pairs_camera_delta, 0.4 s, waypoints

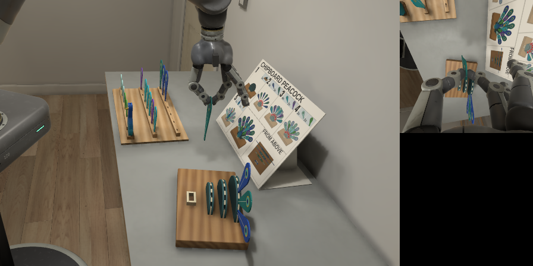R 32 -102 1005, 0 84 54, 99 -8 11, 0, tips 0 -13 175, 30 98 175, 0 8 178, -30 95 176. Base. Camera 694, 11 -84 -53

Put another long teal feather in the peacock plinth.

position x=+42 y=+39 z=-80 rotation rx=-0.6 ry=+2.6 rz=+1.9 thumb thumb_x=+0 thumb_y=+8 thumb_z=-3 index index_x=+0 index_y=-3 index_z=+1 middle middle_x=+0 middle_y=-14 middle_z=-6 ring ring_x=+0 ring_y=-1 ring_z=+0 | base forward=+0 left=+0 turn_left=+0.0
